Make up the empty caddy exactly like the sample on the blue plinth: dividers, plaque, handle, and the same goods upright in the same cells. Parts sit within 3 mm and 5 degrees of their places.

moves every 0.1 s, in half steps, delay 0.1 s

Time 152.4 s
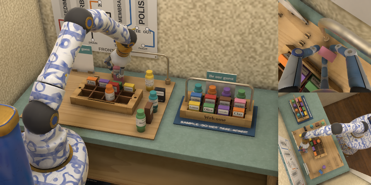C536 R465750645474586544594533490031t500478647i520512647m479512647e443650562

Rt500504498i494497497m506497497
Rt500510494i485492492m515492492
Rt500515491i478487487m522487487
Rt500515493i478488488m522489488
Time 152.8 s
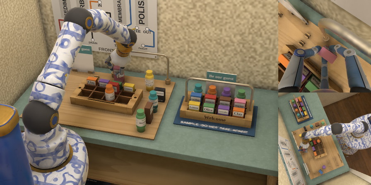C536 R465749645474586544594533490024t500482646i518510646m481510646e443650562

Rt500513494m521491489
Rm521493490
hold
Rm521494490
hold
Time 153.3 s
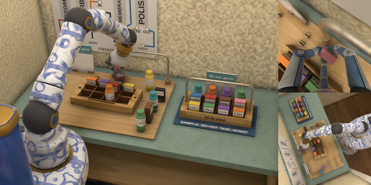C536 R465749645474586544594533490020t500484645i517509645m483507645e443650562

R500498500
R500486497
R498472494i479489488m521495489
R494464477
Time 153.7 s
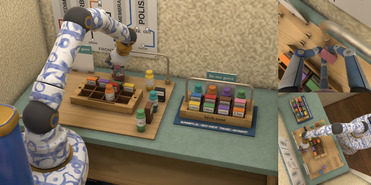C536 R465747644474586544594533490020t500484645i518510645m483508645e443649561

R491462463497500500500
R496470470490498500500
R506484488481496502500
R513496503475494504500i478489488m522495489
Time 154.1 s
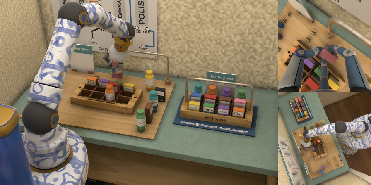C536 R464740638474588539594533489020t500485645i518509645m483508645e440643557

R516502507475494504500
R514512504478496505500
R511520504483496504500
R505524503
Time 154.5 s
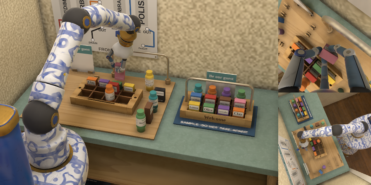C536 R467742639470593522593534486020t500485645i518509646m484509645e442651563

R501522502497500500500
R500512500t500510495i477490487m522495488
hold
hold
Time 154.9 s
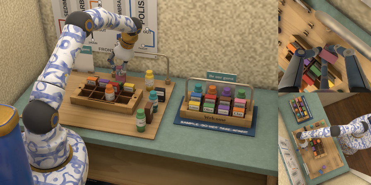C536 R467746639469593520593534486020t500485645i518510646m484509645e443656566

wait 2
R499502498500500497500
R499504498502502496500
R499504498501502494500
R499504498501502494500
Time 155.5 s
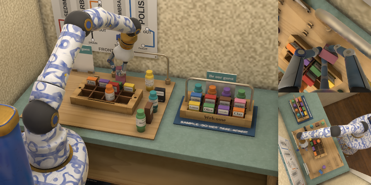C536 R467746639471593520594532486020t500485645i518510646m484509645e442655566

R499506498502504493500t500509496i477491488m523496489
R497508497502504493500
R497512497
R500516500
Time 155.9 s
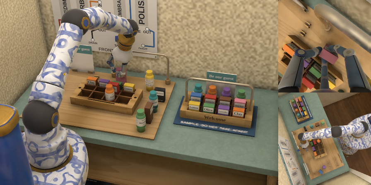C536 R467748638476595522595528484020t500485645i518510646m484509646e440653566

hold
R500502500
hold
R500502500
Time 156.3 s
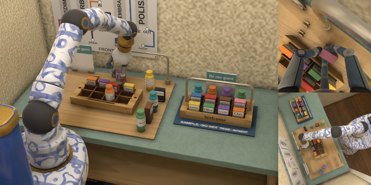C536 R467750639476595522595528484020t500485645i518510646m484509646e440654566

Rt500506497i482493491m518496491
Rt500502499i493498498m506499498
Rt500499500i500500501m499500500
Rt500499500i501501500m499501500
Rt500498500m499501500
Rt500498500i501501499m498502500
Rt500498500i501502500m498502500
Ri501502500m498502500
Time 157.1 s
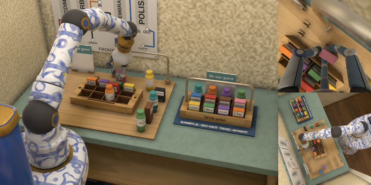C536 R467750639476595522595528484025t500482645i521510646m481510646e440654566

Rt500498500i501501500m499501500
Rt500496501i499500500
Rt500496501i499500500m499500500
Rt500497501
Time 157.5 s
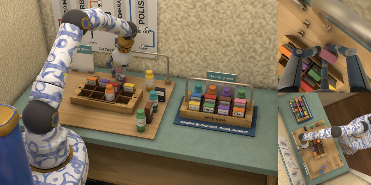C536 R467750639476595522595528484030t500479645i522512646m480512646e440654566

Rt500498501i500500501m499501501
R500496500
R500482500
R502464499500502500500e488486494
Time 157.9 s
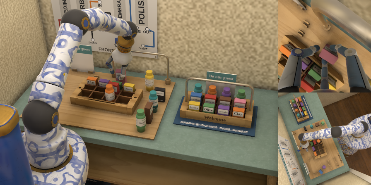C536 R467750639476595522595528484033t500476647i521512647m479512647e440654566

R505442491497506500500
R511426478494516502500
R523432456487534503500
R536450433481548502500
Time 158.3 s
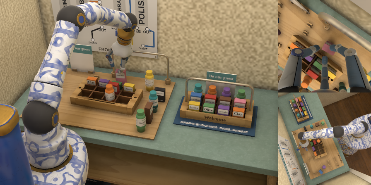C536 R468738636477595522593528477033t500476647i521512647m479513647e437648563

R541472423481556502500
R544488418481562502500
R545496415480564501500
R545498415480562501500
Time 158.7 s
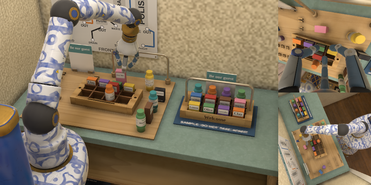C536 R477731620483597518575524438033t500476647i521512647m479513647e434640556

R546500417482564499500
R546500417482564497500
R545500415482564497500
R544502418485562497500
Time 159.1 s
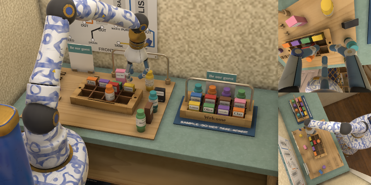C536 R487731601490599511536514408033t500476647i521512647m479513647e432636552

R544504421488562494500
R539510425488558492500
R533520435489550493500
R529530446492540496500
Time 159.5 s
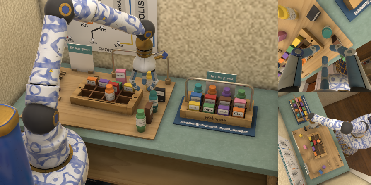C536 R497732583497600505490505401033t500476647i521512647m479513647e432635550

R519530467495524497500
R507524487497510497500
R500514497
hold
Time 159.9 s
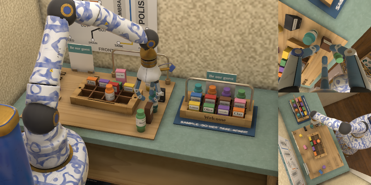C536 R501739575500600502470502405033t500476647i521512647m479513647e433637553

R500500500
hold
hold
R498510501
R498522501500496500500
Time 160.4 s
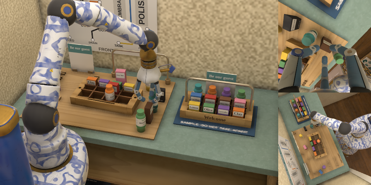C536 R501739575500600502470502405033t500476647i521512647m479513647e433637553

R498530501
R499530498497496500500
R499524498
R499518498500500500500
